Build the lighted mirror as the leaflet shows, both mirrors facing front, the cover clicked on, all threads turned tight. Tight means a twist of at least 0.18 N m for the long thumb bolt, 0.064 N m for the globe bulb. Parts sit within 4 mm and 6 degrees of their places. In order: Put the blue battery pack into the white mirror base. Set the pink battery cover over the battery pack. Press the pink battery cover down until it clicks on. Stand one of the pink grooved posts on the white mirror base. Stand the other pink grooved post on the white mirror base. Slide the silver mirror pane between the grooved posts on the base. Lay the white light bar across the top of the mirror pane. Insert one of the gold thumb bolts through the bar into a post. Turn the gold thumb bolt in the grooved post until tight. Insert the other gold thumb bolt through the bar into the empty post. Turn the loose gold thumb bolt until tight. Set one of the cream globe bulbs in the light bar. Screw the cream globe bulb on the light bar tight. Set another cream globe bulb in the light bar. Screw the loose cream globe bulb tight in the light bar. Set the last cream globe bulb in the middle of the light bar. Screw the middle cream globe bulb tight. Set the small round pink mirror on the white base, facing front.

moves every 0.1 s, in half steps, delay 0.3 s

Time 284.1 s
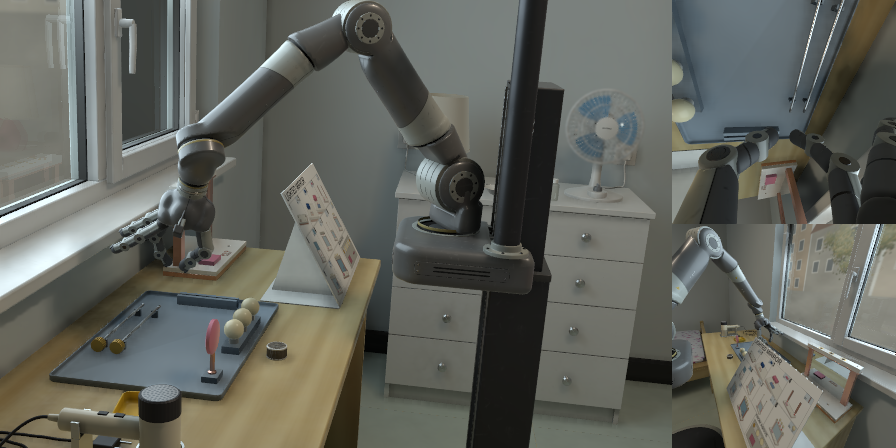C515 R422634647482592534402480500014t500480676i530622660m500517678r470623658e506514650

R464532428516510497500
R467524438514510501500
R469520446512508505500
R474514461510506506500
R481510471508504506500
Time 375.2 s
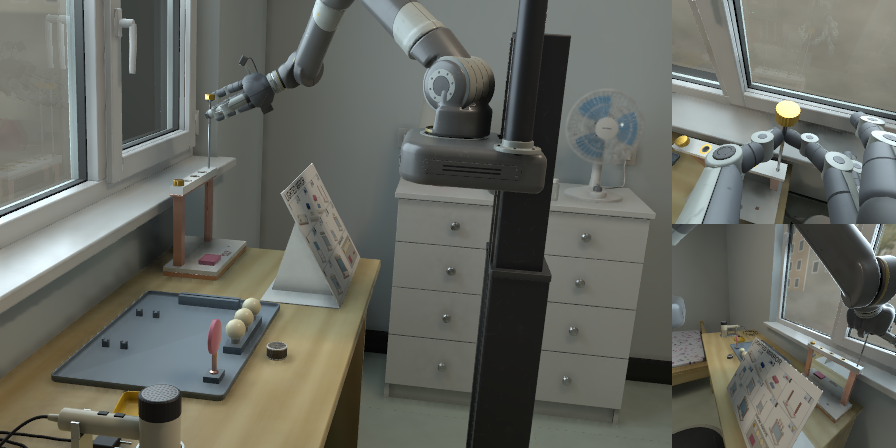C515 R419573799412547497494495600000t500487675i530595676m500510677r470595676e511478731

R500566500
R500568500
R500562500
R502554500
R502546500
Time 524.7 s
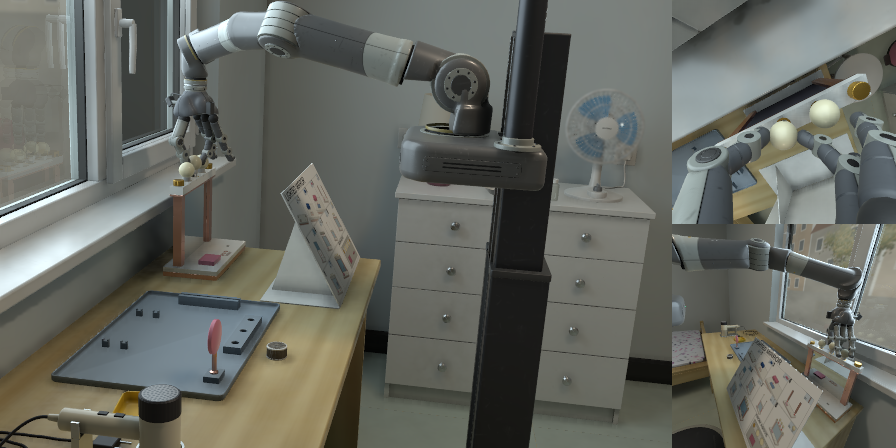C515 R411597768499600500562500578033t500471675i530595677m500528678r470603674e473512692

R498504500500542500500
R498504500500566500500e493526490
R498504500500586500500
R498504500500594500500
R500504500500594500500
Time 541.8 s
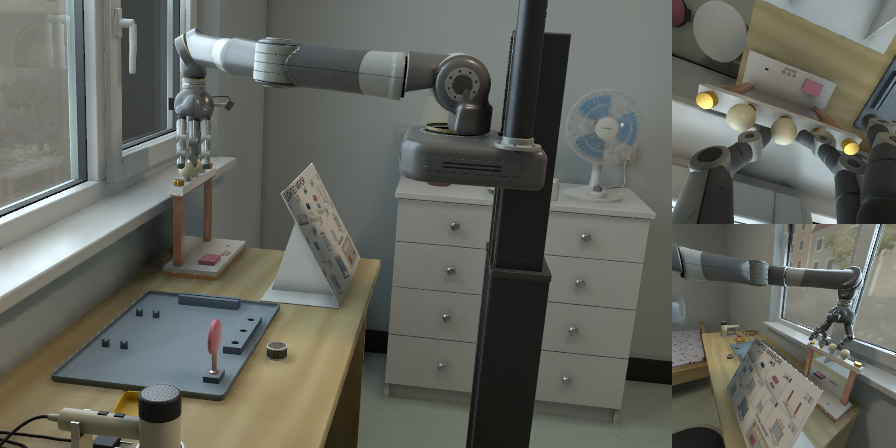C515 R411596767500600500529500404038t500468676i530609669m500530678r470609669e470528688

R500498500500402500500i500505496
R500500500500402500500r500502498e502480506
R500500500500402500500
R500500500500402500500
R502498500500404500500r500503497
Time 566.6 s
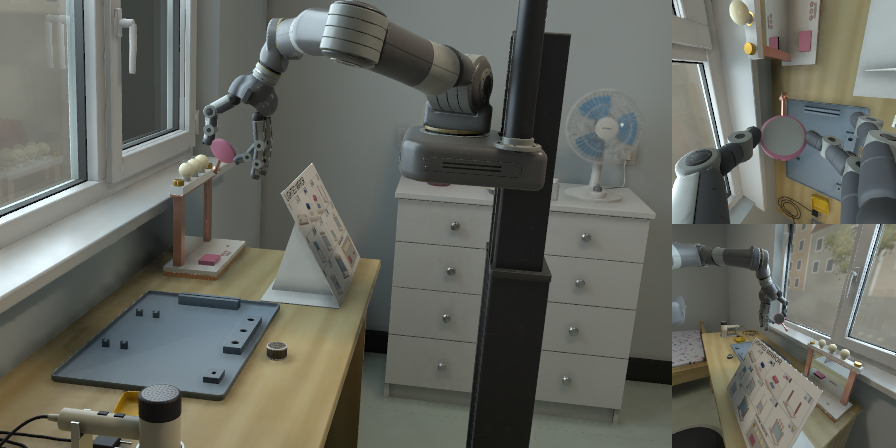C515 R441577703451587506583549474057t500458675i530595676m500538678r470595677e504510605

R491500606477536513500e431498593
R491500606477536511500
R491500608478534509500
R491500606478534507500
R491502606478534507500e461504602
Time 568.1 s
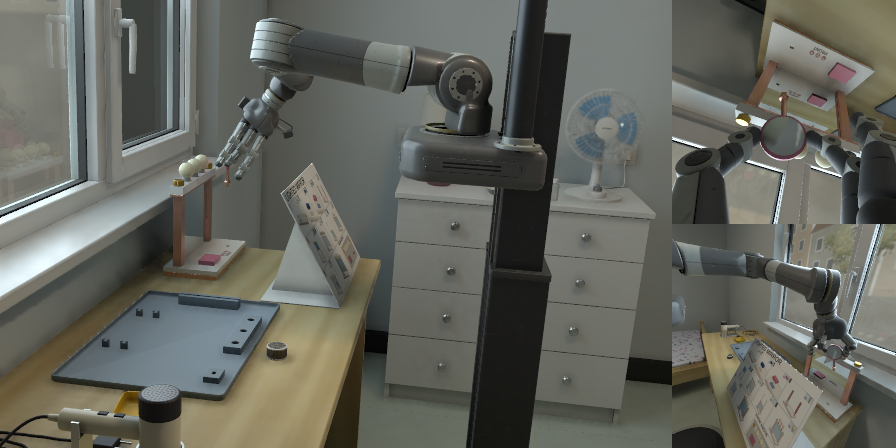C515 R433601780441581506510514401057t500458675i530595676m500538678r470595677e470523679

R500592502488518499500e501556512
R500578502490514500500e502552506
R500566502494510500500e504542508
R500550500496506500500e504532506
R500534500498504500500
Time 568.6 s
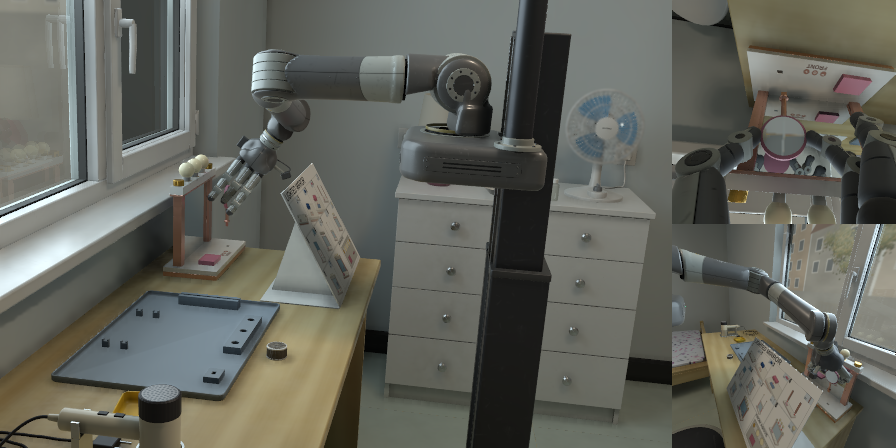C515 R433627782443582506492501400057t500458675i530595676m500538678r470595677e470539685

R502518498
R500504498500502500500
hold
hold
hold
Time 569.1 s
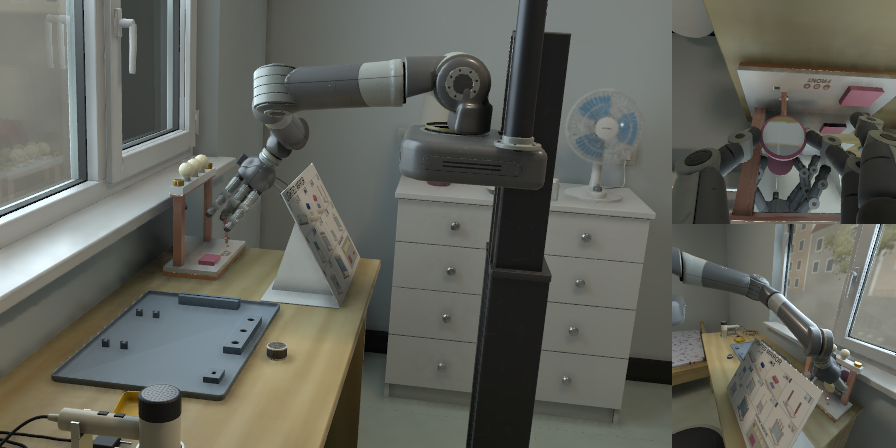C515 R433635782443582506488499401057t500458675i530595676m500538678r470595677e470543686

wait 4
R500500502
R500502506
R500504510
R502504510500498500500
R502504510
R502504510
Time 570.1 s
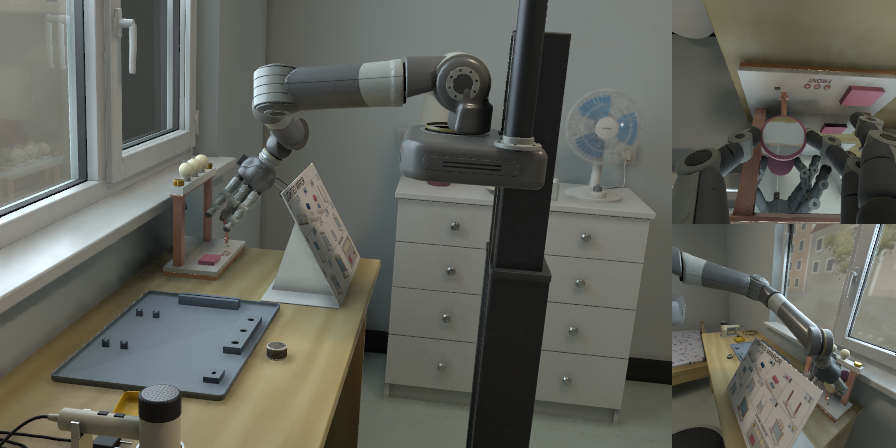C515 R433636783443582506488499401057t500458675i530595676m500538678r470595677e470544687

R500506508
R500508504
R502510502
R502510502
R500508500
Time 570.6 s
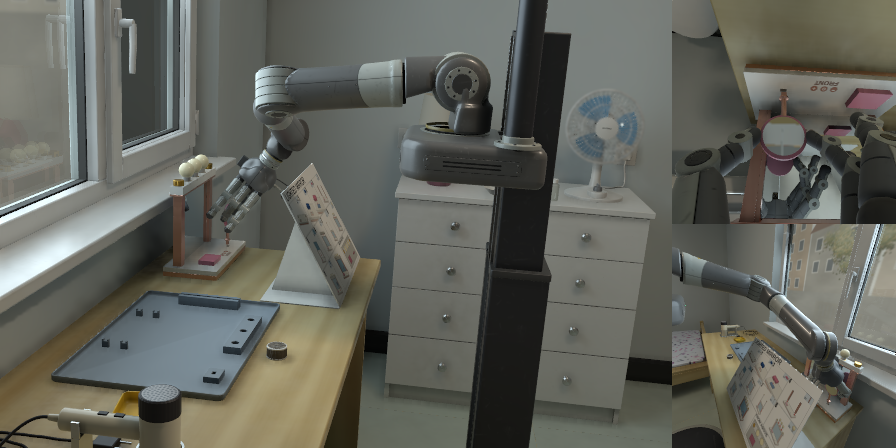C515 R433637786443582505489499401057t500458675i530595676m500538678r470595677e471545690

R500508500
R500510500
R500512500e502514502
R500508500
hold
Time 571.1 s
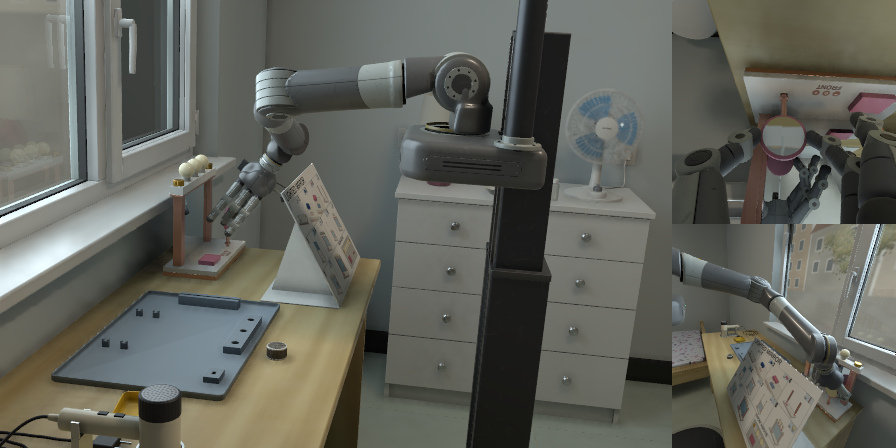C515 R433640786443582505489499401057t500458675i530595676m500538678r470595677e471546691

hold
Rt500516497m500477495
Rt500505499m500492499
R500500500t500499500m500501500
Rt500498500m500502500
R498498500t500497500m500503500
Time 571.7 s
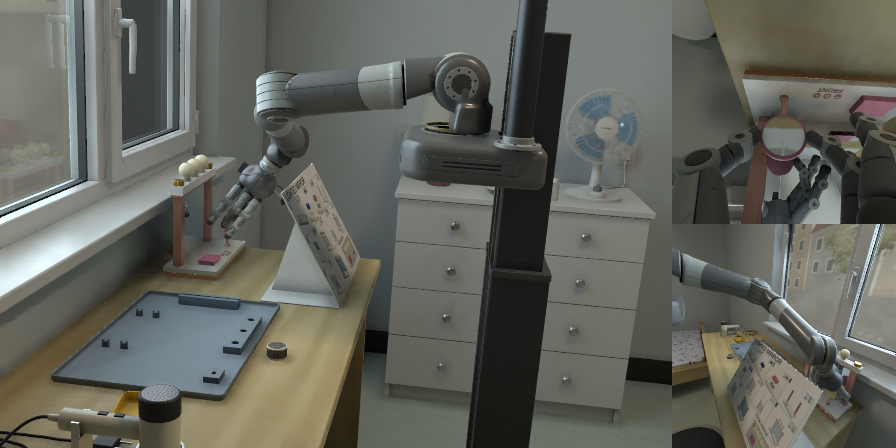C515 R433641786443582506489499401057t500458675i530595676m500539678r470595677e471548691

R500496500t500496500m500503500
R504488500t500492500i500515492m500507500r500515492
R510476500t500494500i500519489r500522487
R512464499i500519489r500522486
R516460497i500516489r500514490e496480494
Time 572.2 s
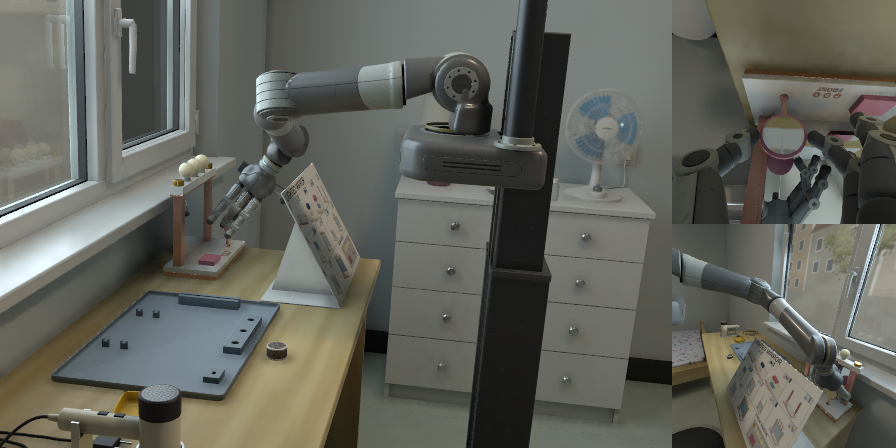C515 R434640786443582506489499401067t500453676i530598675m500544678r470598675e471547690

R516462499i500511491r500509492
R512466499r500506495
R506480498i500505496
hold
R500500500
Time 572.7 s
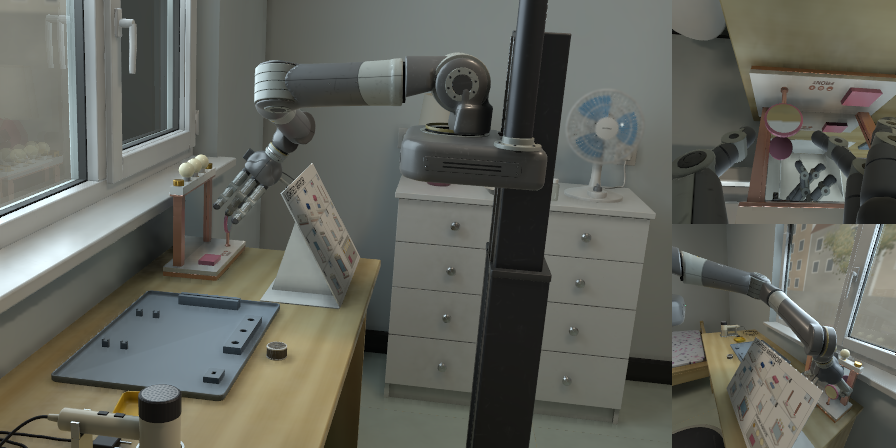C515 R438630786443582506488499401075t500449675i530619662m500548678r470622659e470540689

Ri500504496
R500496500t500496500m500504500
R500482500t500495500m500505500r500500499
R502462500i500503497e498478496
R504446498r500501499
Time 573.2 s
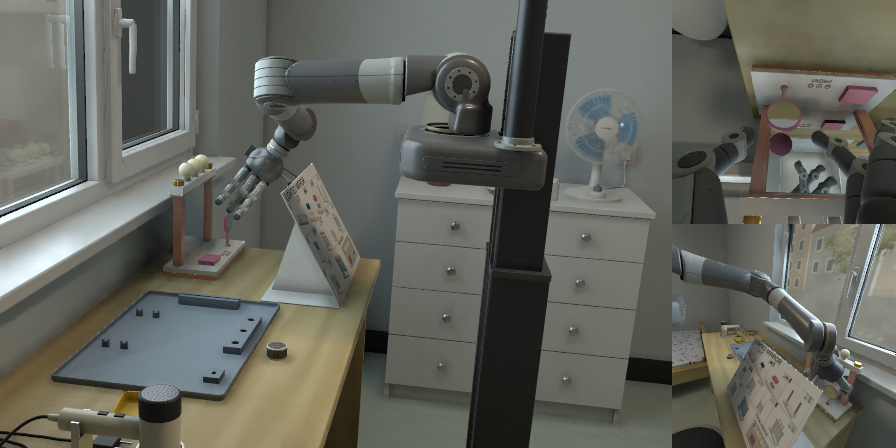C515 R438629785443582505489499401076t500449675i530622660m500549678r470624657e470539689

R506436496500500502500i500503497r500503497
R508422494502500502500r500503497e499454484
R514412491502500502500r500505496e499452476
R519408481i500503497r500503497e503438476
R523410475500500502500e505434472
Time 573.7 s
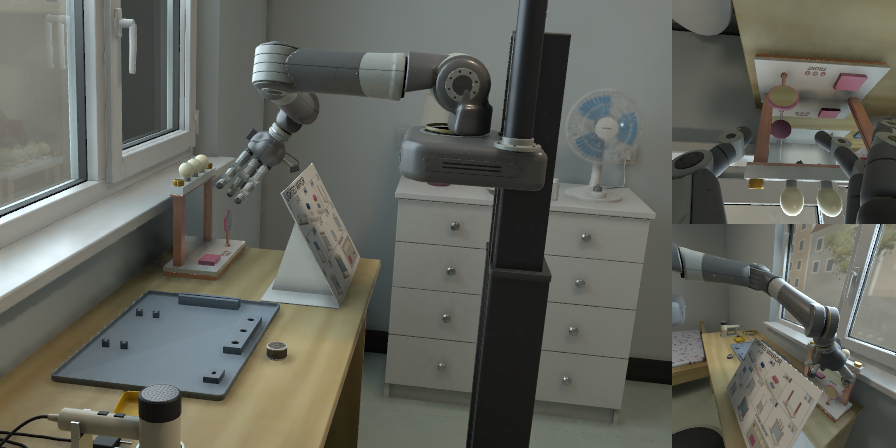C515 R439614785442581507488500401084t500445675i530620661m500553678r470621661e470530686

R527418471502500502500i500503497r500504496e508440468
R528428469502500502500i500503497e509444470
R525442471500500502500i500506494r500505496e509454474
R521452477500500502500r500505496
R517464483i500507494
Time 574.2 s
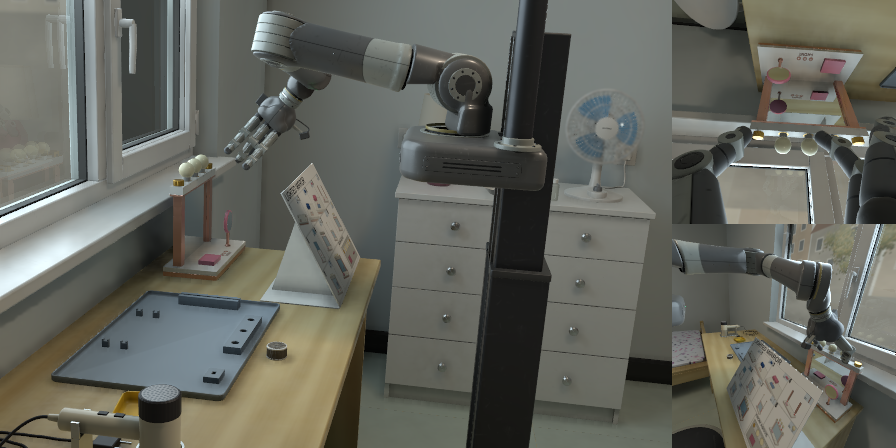C515 R446590778440580508488501401084t500445675i530618663m500553678r470621661e471513677

R511474487r500501499
R504484492i500503497r500501499
Ri500503497
Ri500503497
hold
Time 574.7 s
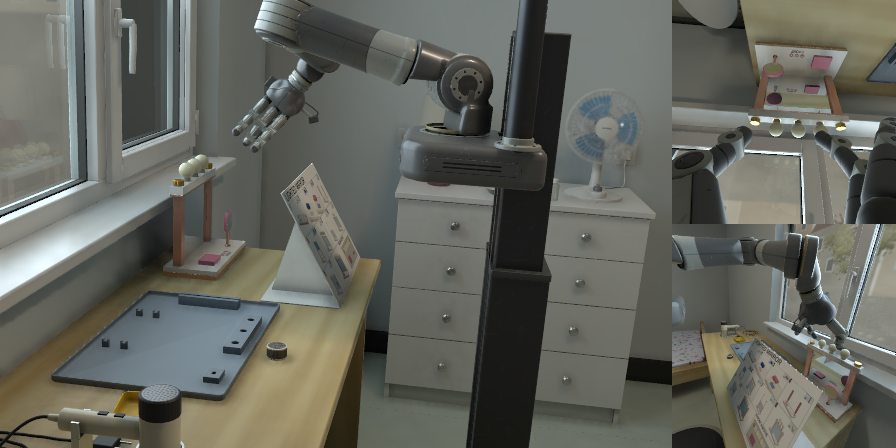C515 R450581773439579509488501401084t500445675i530622659m500553678r470623658e473505673

hold
Ri500505496
hold
Ri500502498
hold
hold
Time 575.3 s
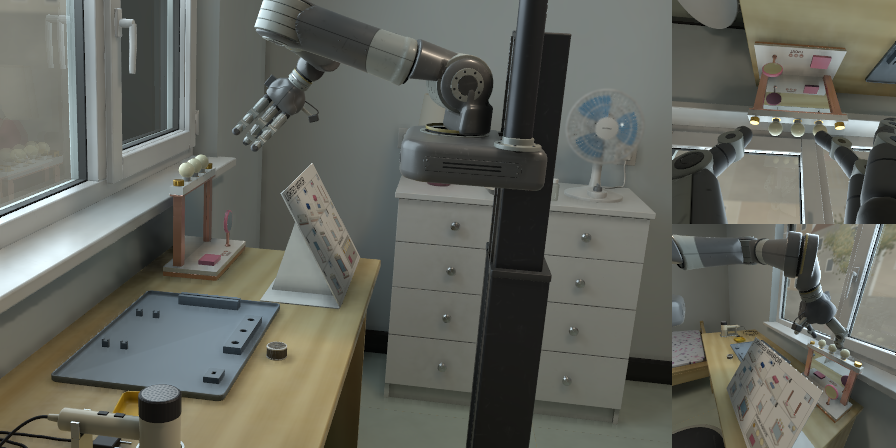C515 R450581773439579508488501401084t500445675i530624658m500553678r470623658e473505673

hold
hold
hold
hold
hold
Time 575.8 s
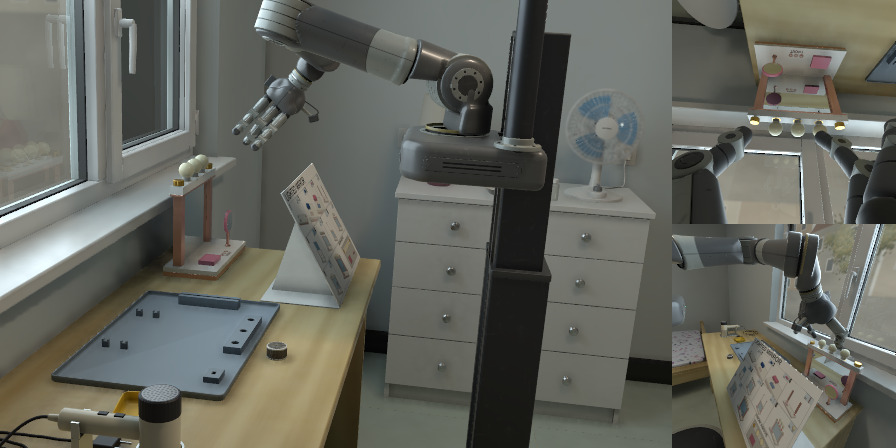C515 R450581773439579508488501401084t500445675i530625657m500553678r470623658e473505673

hold
hold
hold
hold
hold
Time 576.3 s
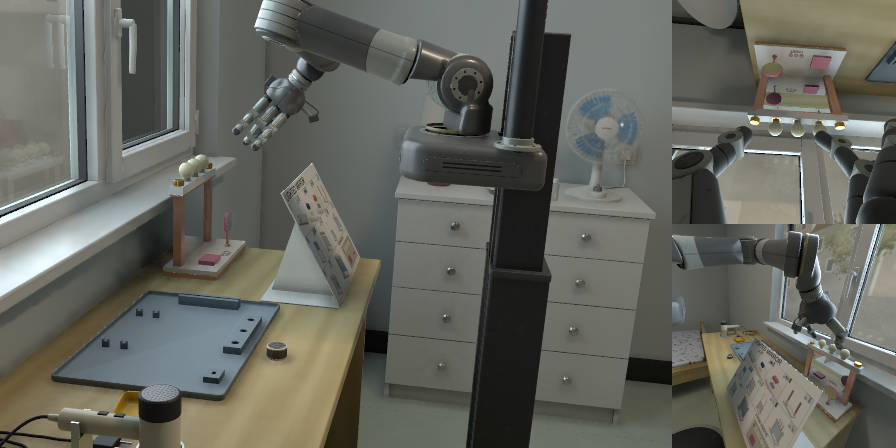C515 R450581773439579508488501401084t500445675i530625657m500553678r470623658e473505673

done
